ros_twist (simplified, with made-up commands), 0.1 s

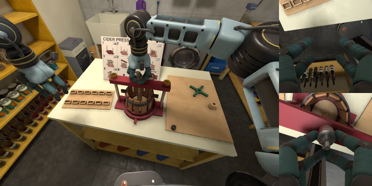R 493 -32 1085, 0 -2 -100, 12 -99 2, 23, tips 19 -18 130, 19 21 131, -19 5 126, -19 -5 126. L 421 300 1105, 0 0 -100, -40 -91 0, 43, tips 19 30 131, 19 -30 131, -19 -29 131, -19 29 131. Base. Head -4 50. Camera 131 -4 1422, 64 -5 -77, -7 -100 0

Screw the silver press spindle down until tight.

right_twist: {linear: {x: 0.025, y: 0.029, z: -0.002}, angular: {x: -0.01, y: -0.03, z: -2.23}}
right_gripper: {position: 0.008}
right_thumb: {thumb_x: 0.000, thumb_y: 0.000, thumb_z: 0.000}
right_index: {index_x: 0.000, index_y: 0.000, index_z: 0.000}
right_middle: {middle_x: 0.000, middle_y: 0.000, middle_z: 0.000}
right_ring: {ring_x: 0.000, ring_y: 0.000, ring_z: 0.000}
left_twist: {linear: {x: 0.000, y: 0.000, z: 0.000}, angular: {x: 0.00, y: 0.00, z: 0.00}}
left_gripper: {position: 0.043}
left_thumb: {thumb_x: 0.000, thumb_y: 0.000, thumb_z: 0.000}
left_index: {index_x: 0.000, index_y: 0.000, index_z: 0.000}
left_middle: {middle_x: 0.000, middle_y: 0.000, middle_z: 0.000}
left_ring: {ring_x: 0.000, ring_y: 0.000, ring_z: 0.000}
cmd_vel: {linear: {x: 0.000, y: 0.000}, angular: {z: 0.00}}
head: {pan: 0.00, tilt: 0.00}
